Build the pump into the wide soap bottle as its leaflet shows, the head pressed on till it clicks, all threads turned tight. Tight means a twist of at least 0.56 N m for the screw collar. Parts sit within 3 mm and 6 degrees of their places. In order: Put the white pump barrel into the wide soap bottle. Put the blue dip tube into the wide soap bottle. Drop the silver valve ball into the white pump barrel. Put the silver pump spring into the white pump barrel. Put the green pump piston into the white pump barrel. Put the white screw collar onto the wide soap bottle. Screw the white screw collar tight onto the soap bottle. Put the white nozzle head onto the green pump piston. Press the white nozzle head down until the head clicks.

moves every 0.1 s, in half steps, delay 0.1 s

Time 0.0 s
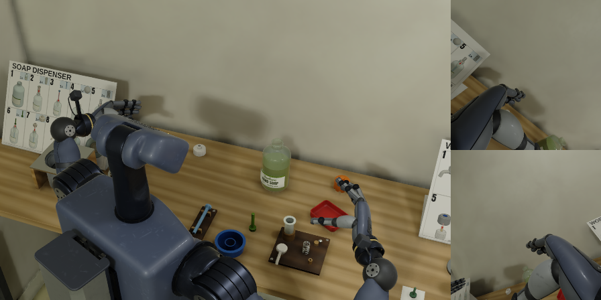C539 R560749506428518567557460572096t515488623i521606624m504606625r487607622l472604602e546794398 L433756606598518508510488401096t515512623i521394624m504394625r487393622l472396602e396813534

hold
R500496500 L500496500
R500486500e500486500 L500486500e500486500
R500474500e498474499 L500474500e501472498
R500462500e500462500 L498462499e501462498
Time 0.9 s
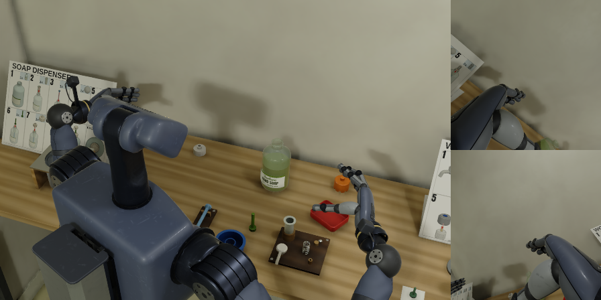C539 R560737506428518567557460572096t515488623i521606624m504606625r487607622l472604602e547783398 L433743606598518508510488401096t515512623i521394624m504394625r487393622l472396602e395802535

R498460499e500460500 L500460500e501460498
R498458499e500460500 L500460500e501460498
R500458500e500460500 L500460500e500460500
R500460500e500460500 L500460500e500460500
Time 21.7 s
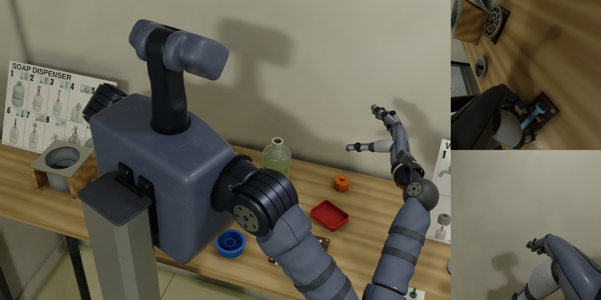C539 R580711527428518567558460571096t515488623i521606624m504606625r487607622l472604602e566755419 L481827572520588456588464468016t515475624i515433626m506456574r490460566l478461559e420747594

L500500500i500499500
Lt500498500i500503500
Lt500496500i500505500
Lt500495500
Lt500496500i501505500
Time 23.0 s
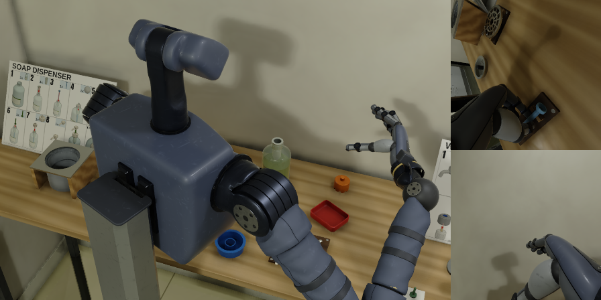C539 R580711527428518567558460571096t515488623i521606624m504606625r487607622l472604602e566755419 L481827572520588456587464468000t515465625i516443626m506456574r490460566l479461559e420747594

Lt501492498i502510497m500500497r500500497
Lt501492498m500500497r500500497l501499498
Lm500500497l501500498
Lm500500497r500500497l500500498
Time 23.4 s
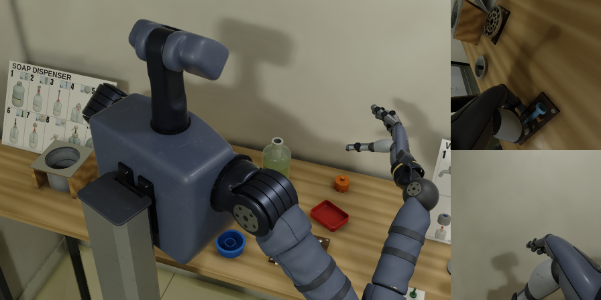C539 R580711528428518567558460572096t515488623i521606624m504606625r487607622l472604602e566755419 L481827572520588456587464468000t515465624i517444626m506456570r491460562l479460556e420747594

Lm500500497r499500497l500500498
L500498500
L500486500m500500497r500499497l500499498
L500470500
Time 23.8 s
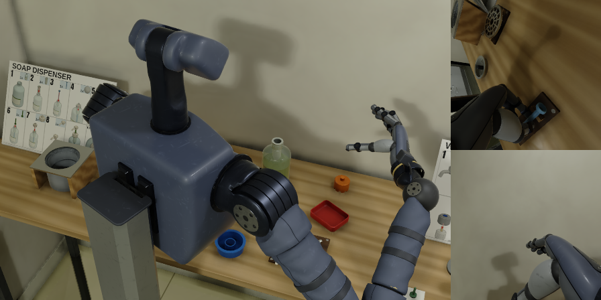C539 R580711528428518567558460571096t515488623i521606624m504606625r487607622l472604602e566755419 L481827572520588456587464468000t515465624i517445626m506456567r490460559l479460553e420747594

L502450501499502497500
L509438501497504493500t501491497i501509497m500499498r499499499l500499499
L520446503495508485500
L532460506492514474500
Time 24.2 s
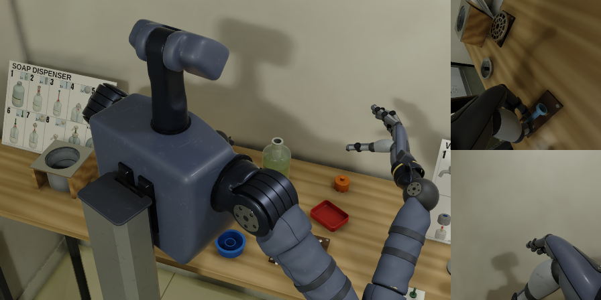C539 R580711527428518567558460571096t515488623i521606624m504606625r487607622l472604602e566755419 L482817572521587455586462467000t515465624i517445626m506456564r490459557l479459552e418744596

L538470507491518469500r500498499
L540474508489518468500
L539476505489518468500
L538476507491518469500
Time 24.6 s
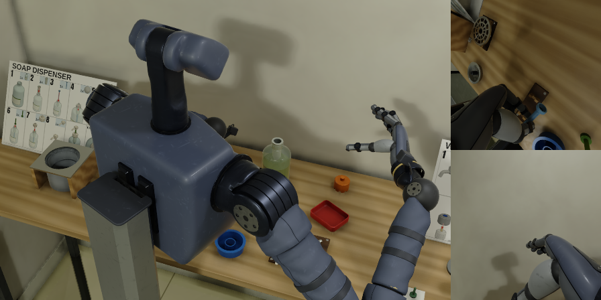C539 R580711527428518567558460571096t515488623i521606624m504606625r487607622l472604602e566755419 L490809573533578447572442460000t515465624i516445626m506455563r490457556l478458551e415740598

L537476509494518468500
L539476510495516466500
L538476511495516466500
L537474513498516466500
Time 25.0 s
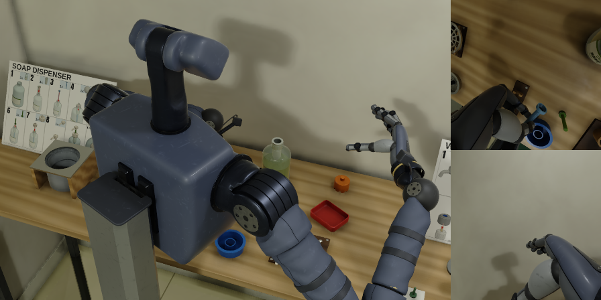C539 R580711527428518567558460571096t515488623i521606624m504606625r487607622l472604602e566755419 L499803574543566438550426456000t515465624i516445626m506455563r490457556l478458551e412739598

L534474514500516465500
L533474516502514466500
L531474519504512467500
L531472519505512465500
